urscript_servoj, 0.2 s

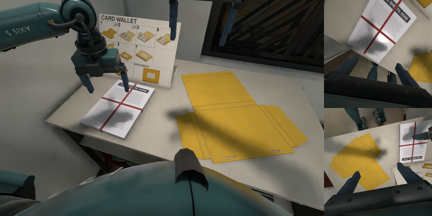R joints 126 12 -102 76 -55 96 -112, 457 -19 346, 0 0 -100, 12 99 0, 105. L joints 98 56 -89 113 -83 95 69, 417 233 188, 1 0 -100, 19 -98 1, 104. Torso joints 362. Base. Head 9 49. Camera 106 13 486, 64 10 -76, 15 -99 0
servoj([2.1986, 0.2079, -1.7784, 1.3189, -0.9653, 1.6693, -1.9501]) # right
rq_move(11) # right
servoj([1.7123, 0.9728, -1.5478, 1.9716, -1.4467, 1.6622, 1.1979]) # left
rq_move(14) # left
set_torso([0.362])
set_base([0.000, 0.000, 0.0000])
set_head([0.1494, 0.8617])

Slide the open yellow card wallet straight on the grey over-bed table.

servoj([2.1945, 0.3390, -1.8423, 1.4623, -0.9833, 1.6085, -1.7219]) # right
rq_move(18) # right
servoj([1.6847, 0.9178, -1.5531, 2.0075, -1.4651, 1.6267, 1.2856]) # left
rq_move(18) # left
set_base([0.000, 0.000, -0.0002])
